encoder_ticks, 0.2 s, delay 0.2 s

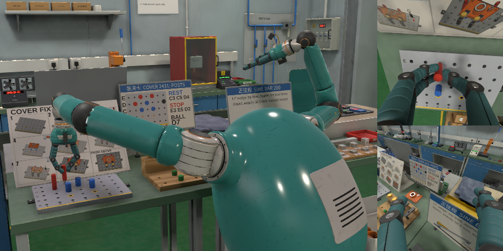R joints 31 89 70 113 96 -96 102, 405 -424 403, 88 21 -42, 28 -96 11, 126, tips 0 -75 146, 12 74 147, -12 74 147. L joints 124 57 -95 52 -74 90 -90, 665 309 75, 0 6 -100, -33 -94 -5, 5, tips 0 12 145, 12 -10 146, -12 -11 147. Torso joints 378. Base. Camera -642 956 547, 70 -67 -23, -70 -72 -1
2405,3059,2845,3335,3136,950,3213,126,0,-75,146,12,74,147,-12,74,147,3456,2702,969,2636,1207,3068,1025,5,0,12,145,12,-10,146,-12,-11,147,378,0,0,2048

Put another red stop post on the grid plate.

2405,3059,2845,3335,3136,950,3213,126,0,-75,146,12,74,147,-12,74,147,3449,2701,969,2639,1205,3062,1027,0,0,7,143,12,-5,144,-12,-6,145,378,0,0,2048
